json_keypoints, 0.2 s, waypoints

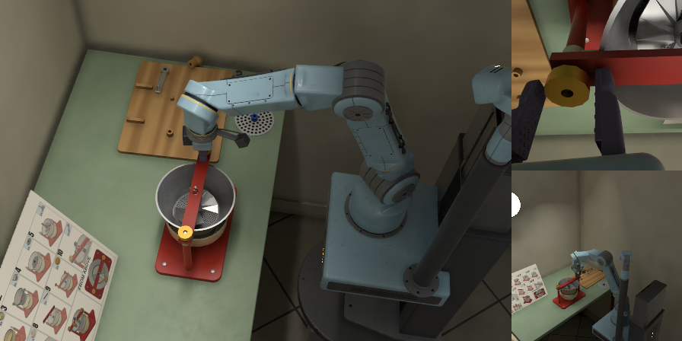R 506 71 192, 0 0 -100, -17 99 0, 43. Base. Camera 324 932 1473, 4 -55 -84, -99 -13 4
{"arm": {"points": [506.1, 70.7, 312.3, 511.6, 39.6, 192.2, 500.7, 101.8, 192.3]}, "base": [0.0, 0.0, 0.000]}

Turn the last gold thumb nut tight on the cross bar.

{"arm": {"points": [503.5, 68.2, 312.3, 512.9, 41.8, 192.2, 494.2, 94.7, 192.3]}}
